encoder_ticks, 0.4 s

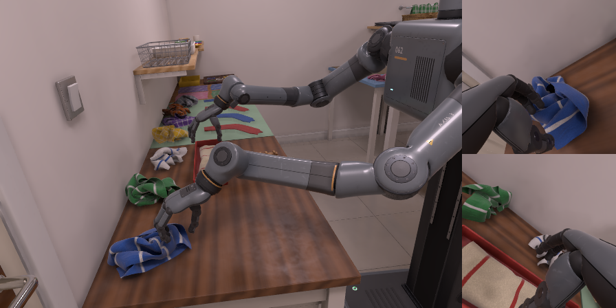R joints 31 40 -21 86 31 -63 24, 706 -307 915, 9 0 -100, 100 3 9, 85, tips 17 -4 123, 28 97 125, 6 97 124, -17 97 121. L joints 43 20 -34 63 4 -57 55, 766 174 865, 18 1 -98, -96 -23 -17, 45, tips 17 -16 124, 26 -78 125, 6 -78 124, -15 -78 121. Torso joints 663. Base. Camera 632 783 1325, -1 -91 -41, -100 5 -8
2404,2498,1809,3027,2405,1332,2319,85,17,-4,123,28,97,125,6,97,124,-17,97,121,2535,2273,1659,2765,2091,1398,2675,45,17,-16,124,26,-78,125,6,-78,124,-15,-78,121,663,0,0,2048

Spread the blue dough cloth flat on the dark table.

2404,2498,1809,3026,2405,1333,2319,85,17,-4,123,28,97,125,6,97,124,-17,97,121,2533,2268,1655,2746,2085,1416,2681,45,17,-16,124,26,-78,125,6,-78,124,-16,-78,121,663,0,0,2048
